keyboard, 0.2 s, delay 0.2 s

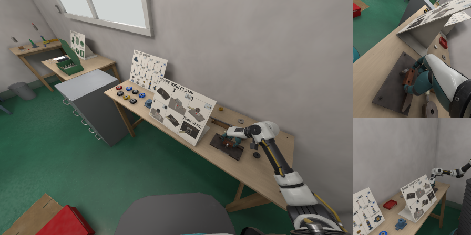R 309 619 366, 0 100 0, -80 0 60, 33, tips 15 13 124, 16 78 125, 6 43 67, -10 40 59, -21 40 53. Base. Camera 656, 0 74 68, 100 0 0

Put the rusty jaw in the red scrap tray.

> r14 x15 middle 0 1 -2
